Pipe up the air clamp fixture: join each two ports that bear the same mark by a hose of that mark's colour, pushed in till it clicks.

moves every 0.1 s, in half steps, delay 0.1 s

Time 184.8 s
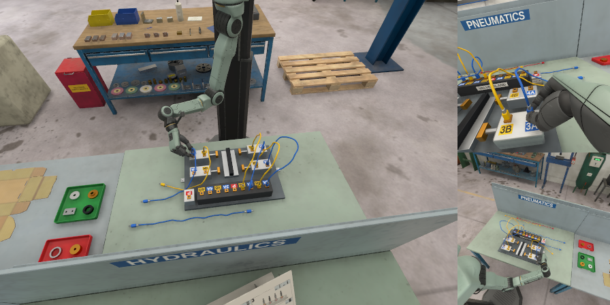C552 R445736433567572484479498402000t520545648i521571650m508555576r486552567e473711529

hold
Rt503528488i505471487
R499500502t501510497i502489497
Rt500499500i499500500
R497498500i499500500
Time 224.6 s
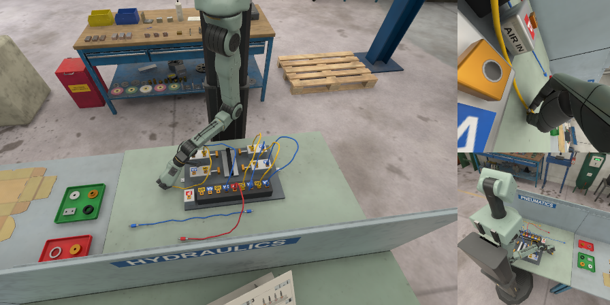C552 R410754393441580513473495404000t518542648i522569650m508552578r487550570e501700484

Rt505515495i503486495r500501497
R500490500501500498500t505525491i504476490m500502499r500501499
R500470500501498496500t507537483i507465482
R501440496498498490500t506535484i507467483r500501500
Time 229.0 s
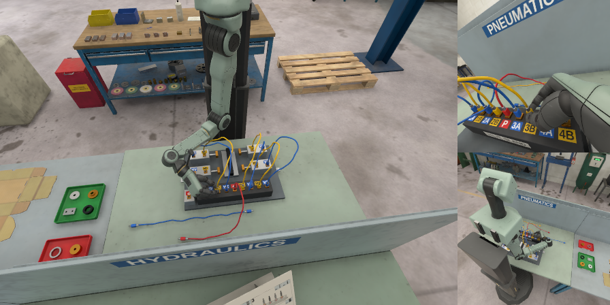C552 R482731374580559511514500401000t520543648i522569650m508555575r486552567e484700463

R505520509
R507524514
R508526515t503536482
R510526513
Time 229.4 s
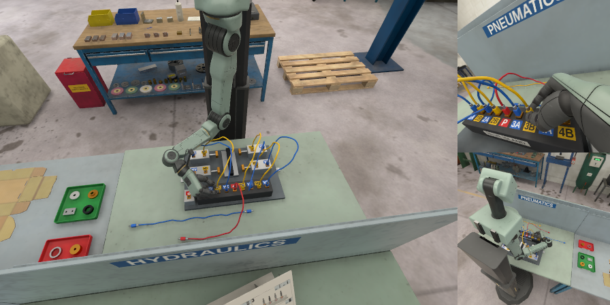C552 R482733375580559510513498401000t522545647i522571650m508555575r486552567e485700464

R512524510
R512520507
R508520506
R506522508
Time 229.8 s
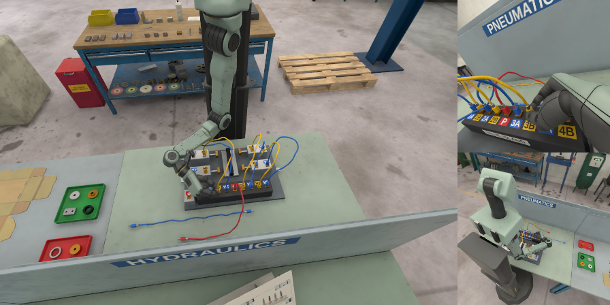C552 R482733375580559510513499401000t522546647i522572650m508555575r486552567e485700464

R504522511
R505522512
R508522512
R509520511
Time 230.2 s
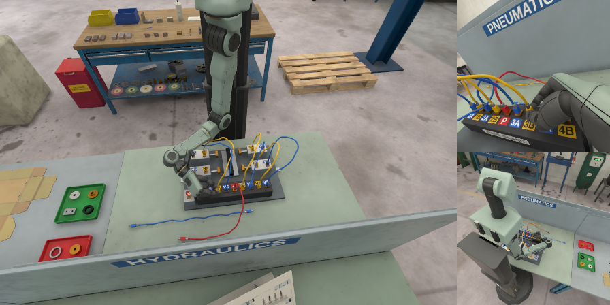C552 R482734375580559510513498401000t524547646i521573651m508555575r486552567e485700464

hold
hold
R503510505
R500502500
R500498500
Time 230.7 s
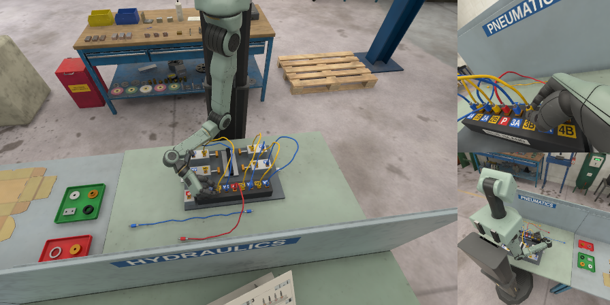C552 R482733375580559510514499401000t523547647i521573651m508555575r486552567e485700464

R499496502
hold
hold
R499500502t501517493i504478492
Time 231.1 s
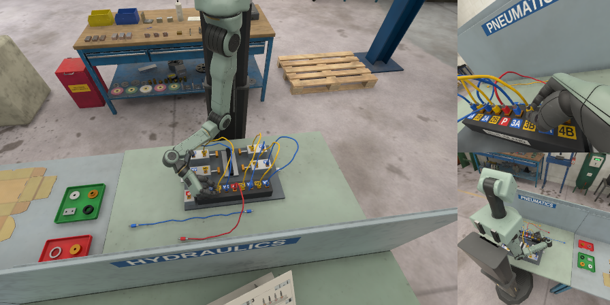C552 R482733375580560511514500401000t522546647i521573651m509555575r486552567e485700464

Rt501500500i500499500
R496498502t500499500i500501500
R492494501
R486486498t500500499i500499499
R478480498t500499500i500499500
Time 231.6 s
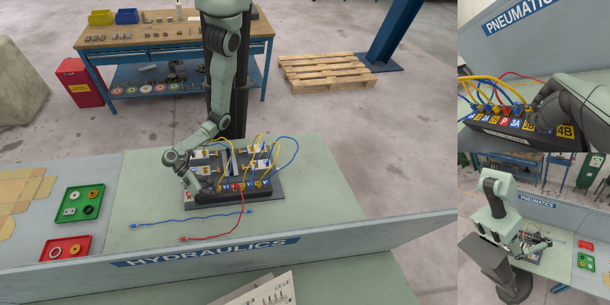C552 R480732375580560511514500401001t522545647i521575651m509555575r486552567e484700463

R474472497500500503500t499495500i499504499m500500501r500500501
R471460494499500507500t498489501i499507499m500500502r500498506
R464440491497500516500t498486501i499509499m500499506
R456424487495500525500t498486502i499510500m499498510r500499506
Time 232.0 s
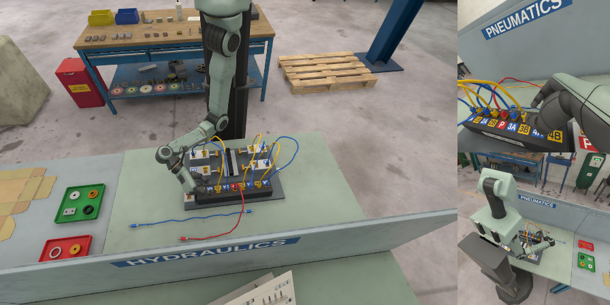C552 R473722373575565510514500401013t521535647i520581650m509554578r486550572e480700460

R447420479495502535500t499487501i499510500m499500507r500499507
R438424472493502543500t500490501i500507500m500502505r500499506
R424450463492502548500m500500503
R412478458493502549500t500497500m500500502r500500502
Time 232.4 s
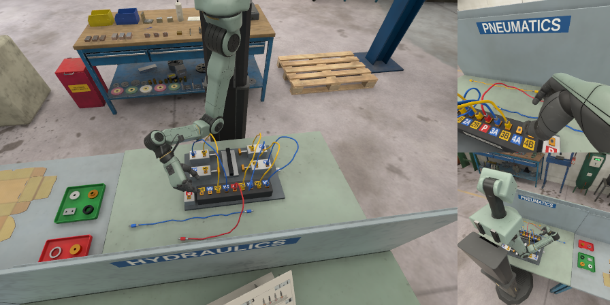C552 R458708367552586505512499401032t520522649i520591650m508554586r487549579e473697452

R405492457494502547500m500498503
R404498456493502546500m500499503
R404500456493502546500
R405500457494502547500
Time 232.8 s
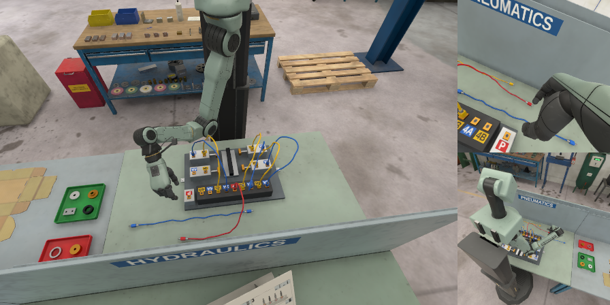C552 R435707357519598500511498401032t520521649i520591650m508552589r487549580e466693443

R404500459494502547500
R402502458493500546500
R402504458493500546500
R404506459493500546500
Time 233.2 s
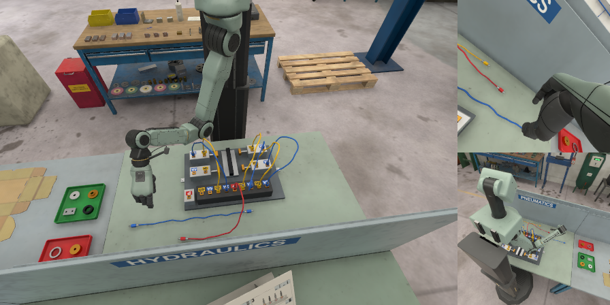C552 R412707348485599496511497401032t520521649i520591650m508552590r487549580e462690438

R406514460493500549500
R413532464493500549500
R438564474493500546500
R466594485494500542500
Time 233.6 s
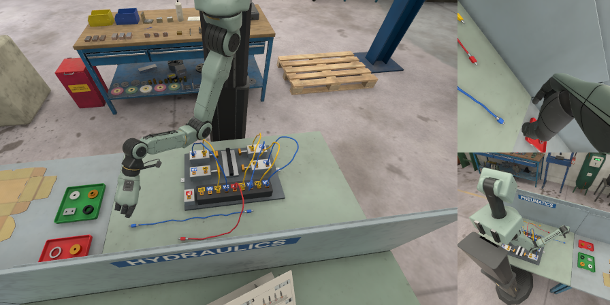C552 R392714340452587492512497401032t520521649i520592650m508552590r487549580e463690437

R481604492495500535500
R485596496494500526500
R491576498496500517500
R497556500
